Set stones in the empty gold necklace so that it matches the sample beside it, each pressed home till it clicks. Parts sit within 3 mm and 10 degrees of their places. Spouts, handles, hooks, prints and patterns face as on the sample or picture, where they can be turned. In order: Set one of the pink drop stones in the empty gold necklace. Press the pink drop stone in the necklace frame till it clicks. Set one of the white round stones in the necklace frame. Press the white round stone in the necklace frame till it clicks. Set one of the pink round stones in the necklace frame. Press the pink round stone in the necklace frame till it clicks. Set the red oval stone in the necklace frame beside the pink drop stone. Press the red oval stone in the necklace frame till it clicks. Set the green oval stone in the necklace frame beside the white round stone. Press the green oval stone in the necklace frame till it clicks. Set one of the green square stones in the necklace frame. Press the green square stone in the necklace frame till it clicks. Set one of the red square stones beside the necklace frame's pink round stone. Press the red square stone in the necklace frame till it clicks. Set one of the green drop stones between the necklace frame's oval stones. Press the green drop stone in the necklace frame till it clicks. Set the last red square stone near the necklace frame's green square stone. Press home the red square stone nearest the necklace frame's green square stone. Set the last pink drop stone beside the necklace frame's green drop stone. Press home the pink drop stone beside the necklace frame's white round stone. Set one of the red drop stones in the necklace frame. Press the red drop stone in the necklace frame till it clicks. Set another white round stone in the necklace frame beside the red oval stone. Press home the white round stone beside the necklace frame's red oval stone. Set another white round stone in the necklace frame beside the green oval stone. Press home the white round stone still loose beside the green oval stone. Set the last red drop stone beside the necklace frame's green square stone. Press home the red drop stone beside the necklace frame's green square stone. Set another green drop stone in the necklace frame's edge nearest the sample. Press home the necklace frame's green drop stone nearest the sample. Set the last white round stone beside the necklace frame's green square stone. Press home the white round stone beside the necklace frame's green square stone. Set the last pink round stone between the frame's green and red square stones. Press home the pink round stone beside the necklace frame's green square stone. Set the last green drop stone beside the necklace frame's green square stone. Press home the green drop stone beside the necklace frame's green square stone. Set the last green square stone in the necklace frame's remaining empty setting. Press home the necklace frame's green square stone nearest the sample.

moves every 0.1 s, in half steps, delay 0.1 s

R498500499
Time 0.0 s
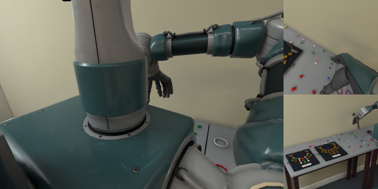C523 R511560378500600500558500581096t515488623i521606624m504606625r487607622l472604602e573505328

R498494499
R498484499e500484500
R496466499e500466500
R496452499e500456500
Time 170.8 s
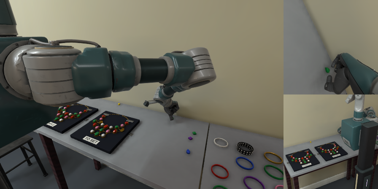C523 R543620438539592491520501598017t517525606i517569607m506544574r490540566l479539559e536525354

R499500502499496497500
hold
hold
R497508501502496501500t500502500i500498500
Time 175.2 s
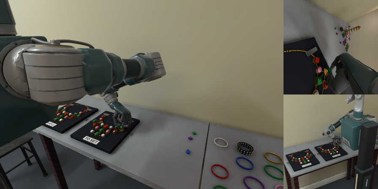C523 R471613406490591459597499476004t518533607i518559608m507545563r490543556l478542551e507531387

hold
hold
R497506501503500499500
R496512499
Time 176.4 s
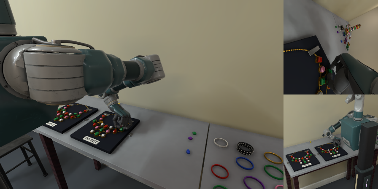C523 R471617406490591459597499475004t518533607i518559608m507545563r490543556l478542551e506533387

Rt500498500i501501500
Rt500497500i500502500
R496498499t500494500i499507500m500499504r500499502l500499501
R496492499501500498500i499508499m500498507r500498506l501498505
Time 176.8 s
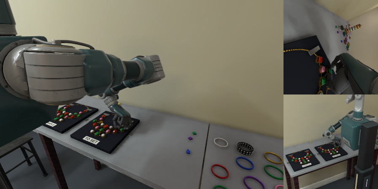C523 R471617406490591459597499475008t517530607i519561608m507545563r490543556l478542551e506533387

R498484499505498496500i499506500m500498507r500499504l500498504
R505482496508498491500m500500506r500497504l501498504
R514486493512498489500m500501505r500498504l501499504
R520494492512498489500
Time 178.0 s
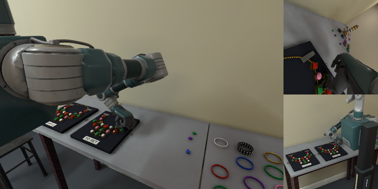C523 R476616405500595470597493476013t516528603i518568608m506544574r490540566l478539559e509531386

R501516496t502496504
hold
Rt504495505
R501512496t504495506
R501492496t505494507
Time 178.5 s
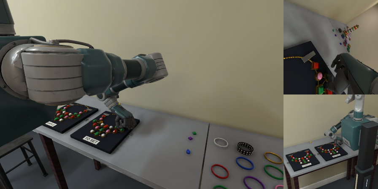C523 R476617406499595470597493476013t515528602i518568608m506544574r490540566l478539559e509531386

R503474495e504478501
R527474496503498499500t504494506
R556482497506494502500t500499501
R593492495509490504500t498503498
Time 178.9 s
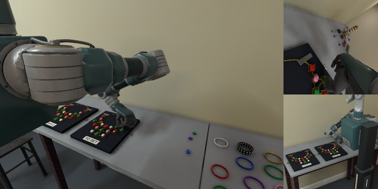C523 R478613405499596470597493476019t520522610i518568608m506544574r490540566l478539559e511528385

R617496495512488503500t497504497
R632498495514488505500t498503497e579462416
R632498495515488506500e571462413
R630498497514488507500i500501500
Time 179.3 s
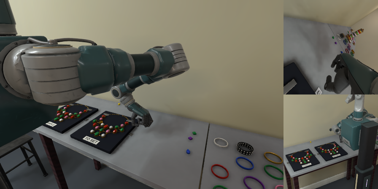C523 R500613404498597478599498483016t517525607i517568608m506544574r490540566l478539559e525522371

R629498496514488507500
R632498495513488506500
R632500495514488505500
R632510495514488507500
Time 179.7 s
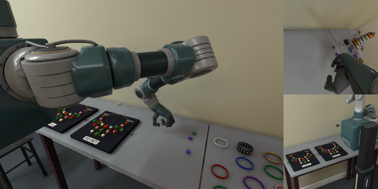C523 R527613404493599487599506492016t517526606i517569608m506544574r490540566l478539559e537517352

R629522496514488507500
R619528496513490506500
R602526496511490505500
R574520497509494504500
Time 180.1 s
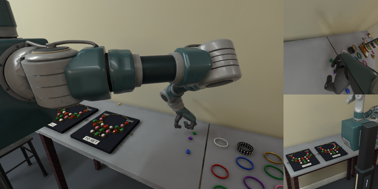C523 R553617403488599495599512501016t517525606i517569608m506544574r490540566l478539559e542519337

R547514498506496502500
R522508500
hold
hold
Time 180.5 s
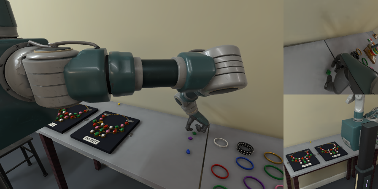C523 R565620403486599498599514505016t517525606i517569608m506544574r490540566l478539559e542522333

hold
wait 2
R496498499
hold
R496498499
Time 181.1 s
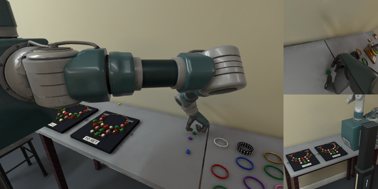C523 R565620403486599499599514505016t517525606i517569608m506544574r490540566l478539559e542522333

hold
hold
R498508499499498502500t501505500i500495500
R497518498
R497516498i500495500
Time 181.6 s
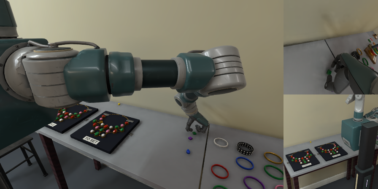C523 R565621403486599498599514505012t517528606i517566608m506544574r490540566l478539559e542522334

R497508498i501495500e498512499
Rt500501500i501495500e499510494
Rt500502500i501495500
Rt500503500i501495500
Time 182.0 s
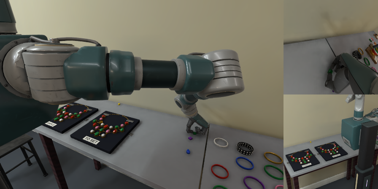C523 R564623403486599498599514506006t518531606i518560608m507544574r490540566l478539559e542524334

Rt500503500i500495500
Rt500499500i500499499
Rt500502498i500497497m500500499r500500499
R498496499t501505497i501495496m500500497r500500497l501500497
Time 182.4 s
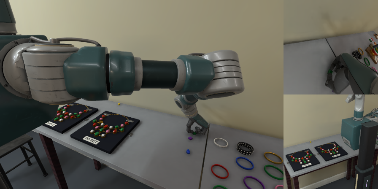C523 R564623403486599498599514505004t517531607i519557608m507544574r490540566l478539559e542524334

R498484499t501506497
R493470500i501494497m500500497r500500497
R468460505500498500500m500500497r500500497l501501497
R440460510500496500500m500500497
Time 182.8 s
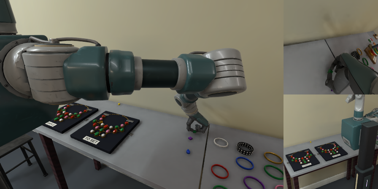C523 R564620403486599498599514505004t519532607i518558608m507544570r490540563l479539556e542523332

R405466515500494500500t499505497m500500497r500500497
R380474520500494500500m500500497r500500497l500500498e497488522
R368480524500492500500e493492539
R368486524500492500500m500500497r500501497l500500498e489500548
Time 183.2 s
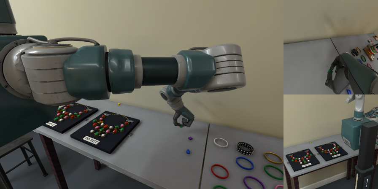C523 R544613407486599498599514509004t518533607i518558608m507544566r490540559l479540553e542521334

R366490523500492500500e484506559
R367494521500492500500e481508564
R367496521500492500500m500501498r499501499l500501499e474508574
R367496521499492502500e468510580
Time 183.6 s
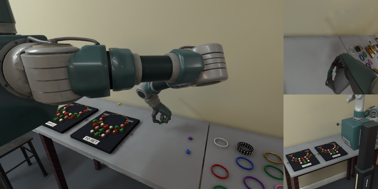C523 R518611411487599497598513515004t518533607i518558608m507544564r490541557l479540552e539521345

R366498523499492502500e461514582
R366498523500492500500r500502499l500501500e453520584
R367500521500494500500e444520585
R367502521500494500500e434526586
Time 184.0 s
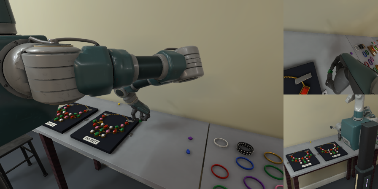C523 R491611416487599497597513521004t518533607i518558608m507545563r490543556l478541551e531524362

R369498522500492500500e427524583
R367498521499492502500e420524579
R367498521500492500500e413524574
R369500522502492501500e408524568
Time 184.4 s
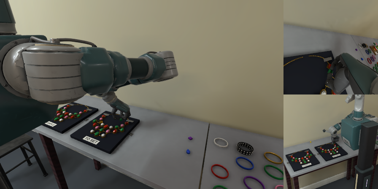C523 R465611421487599496596514525004t518533607i518558608m507545563r490543556l478542551e516529380

R380504520502492501500
R397508517
R423512510500496500500
R449512507
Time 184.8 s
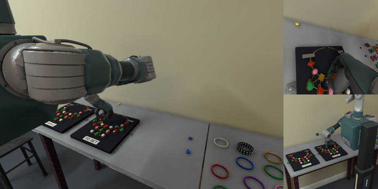C523 R442612425487599496595513529004t518533607i518558608m507545563r490543556l478542551e499534392

R474508502
hold
hold
hold
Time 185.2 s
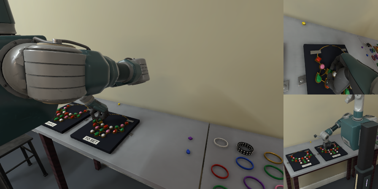C523 R438614426487599496594513531004t518533607i518558608m507545563r490543556l478542551e492536394

hold
hold
R500500500
R501500498
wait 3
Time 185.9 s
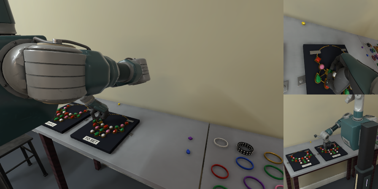C523 R438614426487599496594513531004t518533607i518558608m507545563r490543556l478542551e493536394

R499508502
R498518503497500501500
R497520501t499506496
R497514498e497502501
R498506499
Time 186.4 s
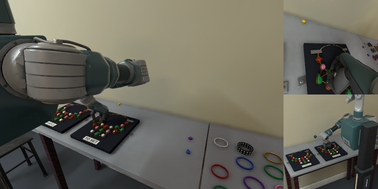C523 R438616426487599494594514530004t518533607i518558608m507545563r490543556l478542551e492538394

hold
hold
hold
Rt500502498i501497498
